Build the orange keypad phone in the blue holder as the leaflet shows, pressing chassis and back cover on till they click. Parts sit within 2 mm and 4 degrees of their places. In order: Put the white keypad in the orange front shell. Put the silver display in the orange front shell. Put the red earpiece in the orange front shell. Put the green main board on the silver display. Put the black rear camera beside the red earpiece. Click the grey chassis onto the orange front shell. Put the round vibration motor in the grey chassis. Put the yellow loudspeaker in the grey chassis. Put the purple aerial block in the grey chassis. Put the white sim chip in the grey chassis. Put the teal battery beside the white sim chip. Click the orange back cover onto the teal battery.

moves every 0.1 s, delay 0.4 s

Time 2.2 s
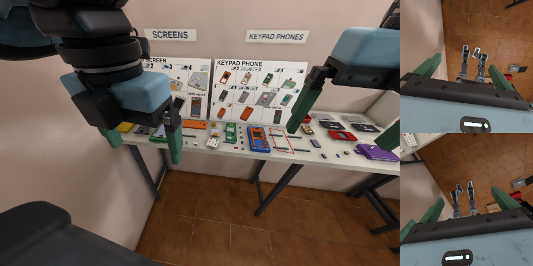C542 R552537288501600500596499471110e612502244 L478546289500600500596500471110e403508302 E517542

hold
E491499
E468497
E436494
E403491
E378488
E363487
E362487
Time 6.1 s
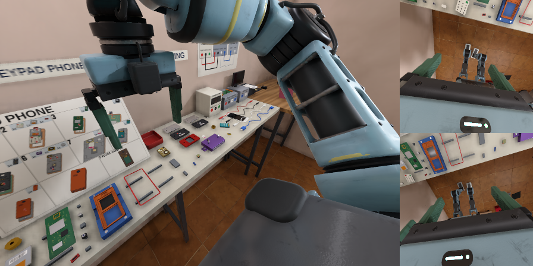C536 R477539303501600500574499567110e546504333 L438548240500600500574500567110e389510183 E458536

B505495502
hold
hold
hold
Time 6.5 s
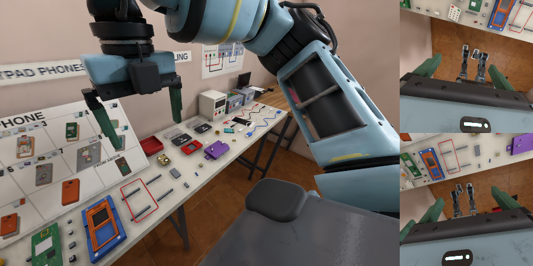C536 R477539303501600500574499567110e546504331 L438548239500600500574500567110e389510182 E458536

hold
hold
E510502
E534506
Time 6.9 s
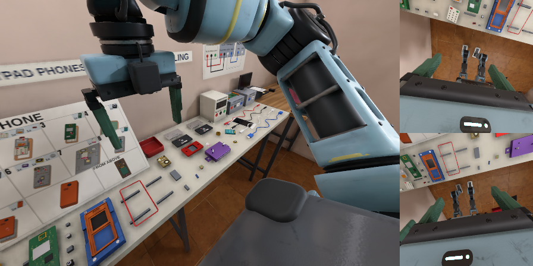C536 R477539303501600500574499567110e546504332 L438548240500600500574500567110e389511182 E458536

E568513
E599519
E617522
E618522
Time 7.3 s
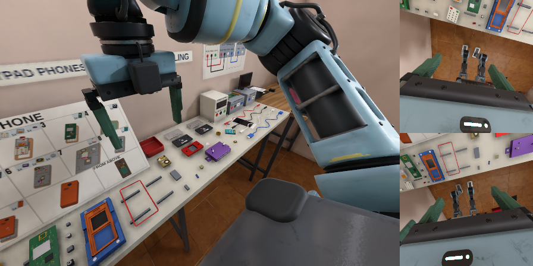C536 R479539303501600500576499565110e548504331 L438548241500600500576500566110e388510184 E459536

E600519
E567513
hold
hold
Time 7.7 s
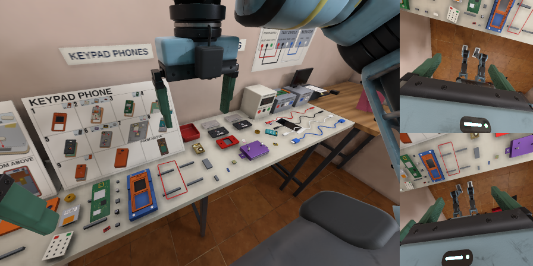C541 R510537307501600500595499530110e585502304 L448546266500600500595500530110e379509234 E483541

hold
hold
hold
hold
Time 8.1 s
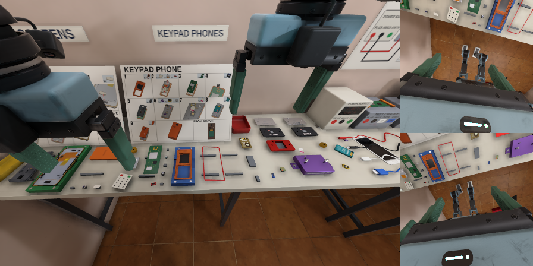C544 R532536301501600500600499501110e603501277 L461545280500600500600500501110e386508269 E499544

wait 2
L501500502501501499500
L503501504502502498500
L505502507503503497500
L508502510505504495500
L510502513506505494500e497501498
L511501515508506493500e497500497
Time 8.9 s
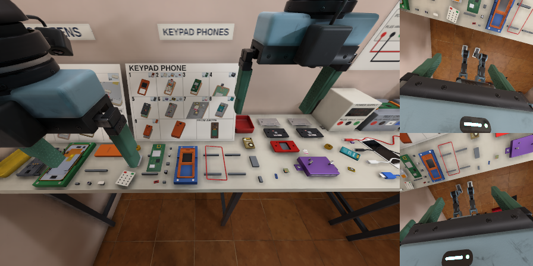C544 R533536301501600500600499500110e603501276 L462545281501600501600499499110e386508270 E500544

L512500518510508492500e496503498
L514499521512510491500e495506499
L516498523514511491500e495506499
L517495524516512491500e496506499
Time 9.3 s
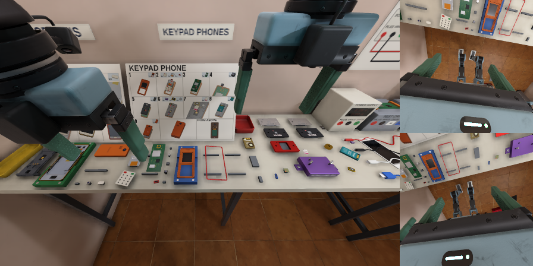C544 R533536301501600500600499500110e603501276 L465546285509599508599492492110e385509270 E500544

L518493526518514491500e495507499
L518490527520515491500e494507498
L518486528523516492500e494507498
L518482527526517493500e494508498
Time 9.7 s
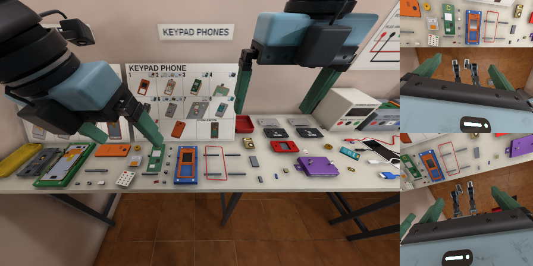C544 R533536301501600500600499500110e603501276 L472545295524594524595482475110e383511270 E500544

L519478525528519494500e493509498
L518474523531520495500e494509497
L517471520534520496500e492510496
L517468515536520498500e492510497
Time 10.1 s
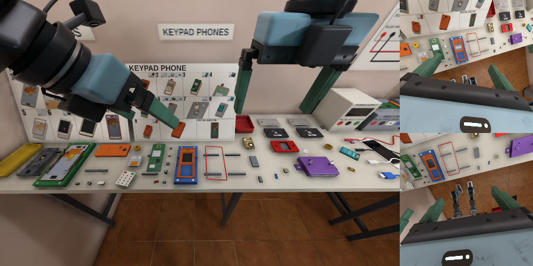C544 R533536301501600500600499500110e603501276 L480540306543579544584484448110e381514269 E500544

L515466508539520500500e492510496
L514466501541520501500e492510495
L513467495543520503500e492512496
L512467488546519504500e491511495
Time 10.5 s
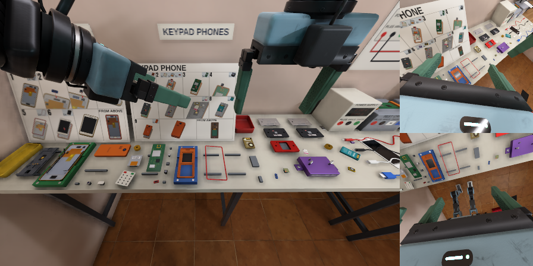C544 R533536301501600500600499500110e603501276 L488529316563550559563511423110e378518268 E500544

L510471480548519505500
L508475472549518507500
L506480466551517507500
L505486461552517507500
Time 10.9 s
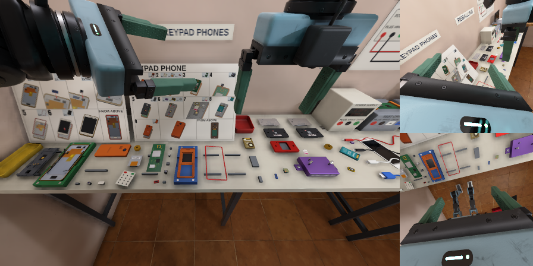C544 R533536301501600500600499500110e603501276 L494514315580515558539561431110e375522266 E500544

L503493459553516508500
L500500458553515507500
L497508458553515507500
L493515461553515507500
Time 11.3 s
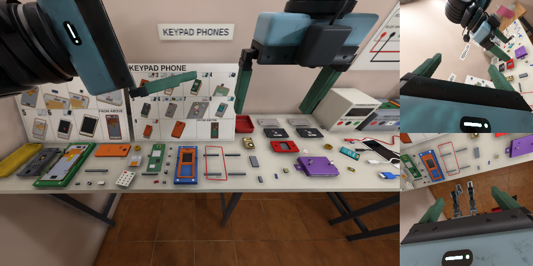C544 R533536301501600500600499500110e603501276 L497504302593488534518597486110e372527264 E500544

L490521464552515508500
L488527470551515508500
L485531477549516508500
L482535485547516509500
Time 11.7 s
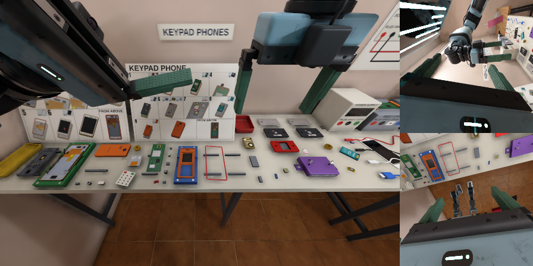C544 R533536301501600500600499500110e603501276 L496505284599485499513580558110e369531261 E500544

L479538491545515509500
L476540498543515510500
L473541504540516512500
L470540509537516514500
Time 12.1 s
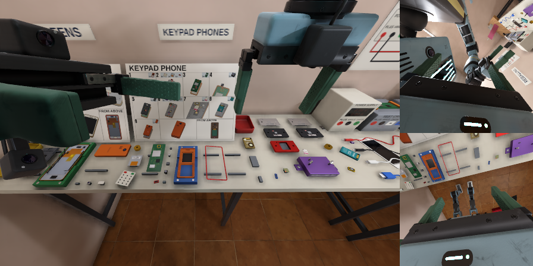C544 R533536301501600500600499500110e603501276 L490518272596508473525521595110e368534259 E500544

L467538514534515515500
L464536517531515516500e498504498
Re499502501 L463532519528515516500e499505499
Re501501501 L462529520524514517500e499504498
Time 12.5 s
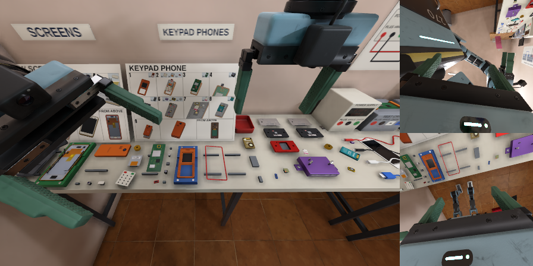C544 R533536301501600500600499500110e603501276 L479535272585542467548468582110e366536257 E500544

L460524520521513518500e498503497
L459521520519512518500e498504497
L460518518516511517500e500503498
L461514517513510517500e499502498
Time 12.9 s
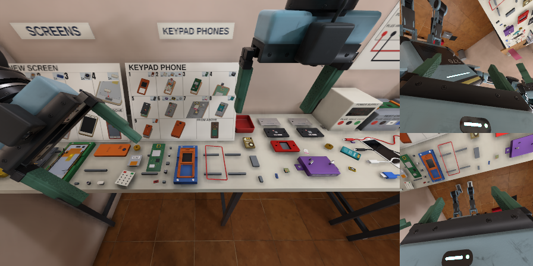C544 R533535301501600500600499500110e603501277 L463550280565572476572451549110e365538256 E500544

L463510515510509516500e500501499
L465507513508508515500e499501498
L467505511506507514500e499501498
L470504509505506513500e500503500
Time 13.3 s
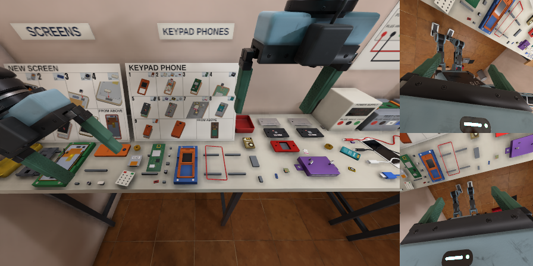C544 R533536301501600500600499500110e603501277 L446559288540591489590463523110e364540254 E500544

L474503507504505512500
L477501505503504510500
L481499504502503508500
L484500503501502507500
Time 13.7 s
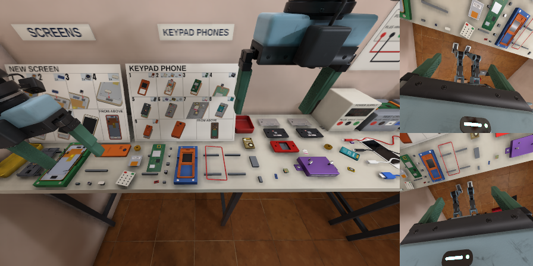C544 R533536301501600500600499500110e603502277 L430562294519598496598481508110e364541253 E500544

L488500502501501506500
L492500501501501504500
L496500501
hold
